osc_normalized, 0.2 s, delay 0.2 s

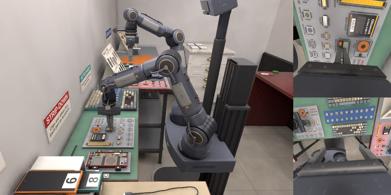R 395 -207 325, 0 0 -100, 0 -100 0, 110. L 492 65 31, 0 0 -100, 100 -1 0, 3. Base. Camera 355 907 604, -5 -90 -44, -100 4 3

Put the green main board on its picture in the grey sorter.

[0.000, 0.000, 0.000, 0.000, 0.000, 0.000, -1.00, 0.001, 0.001, -0.004, 0.000, 0.000, 0.000, 0.67, 0.000, 0.000, 0.000]
